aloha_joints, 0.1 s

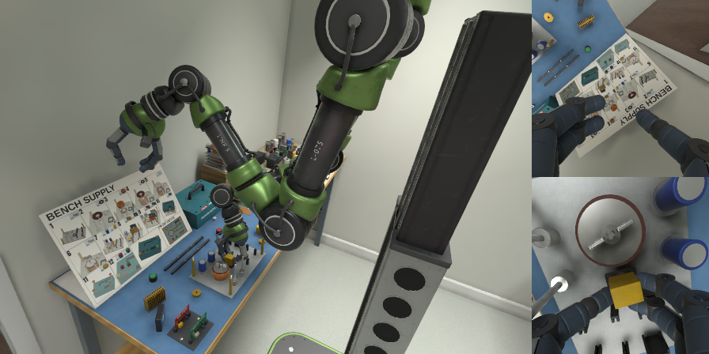R joints -35 14 57 25 -97 39, 383 44 837, 8 2 -100, 99 -14 7, 14, tips 0 -13 141, 12 23 146, -12 13 144. L joints -2 5 133 -31 -86 -140, 533 268 1243, 37 4 -93, 64 71 29, 31, tips 0 25 145, 12 -23 146, -12 -23 146. Torso joints 828. Base. Camera -1 706 1556, 35 -82 -46, -89 -44 9
[-0.037, 0.082, 2.329, -0.540, -1.509, -2.443, 0.24, 0.000, 0.025, 0.145, 0.012, -0.023, 0.146, -0.012, -0.023, 0.146, -0.613, 0.237, 0.992, 0.434, -1.686, 0.688, 0.11, 0.000, -0.013, 0.141, 0.012, 0.023, 0.146, -0.012, 0.013, 0.144, 0.828, 0.000, 0.000, 0.000]

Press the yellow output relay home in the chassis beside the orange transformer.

[-0.035, 0.087, 2.325, -0.538, -1.511, -2.445, 0.24, 0.000, 0.025, 0.145, 0.012, -0.023, 0.146, -0.012, -0.023, 0.146, -0.612, 0.261, 0.921, 0.436, -1.656, 0.667, 0.00, 0.000, 0.015, 0.125, 0.012, -0.009, 0.133, -0.012, -0.008, 0.134, 0.827, 0.000, 0.000, 0.000]
